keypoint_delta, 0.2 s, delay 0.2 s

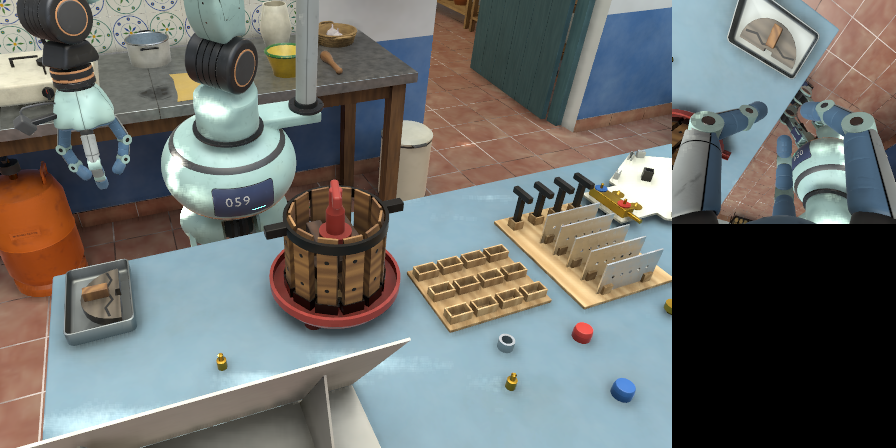R -388 461 771, 2 100 -5, -36 6 93, 40, tips 0 -28 147, 24 14 146, -24 14 147. Base. Camera 687, 0 59 81, 100 -1 0

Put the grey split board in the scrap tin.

done
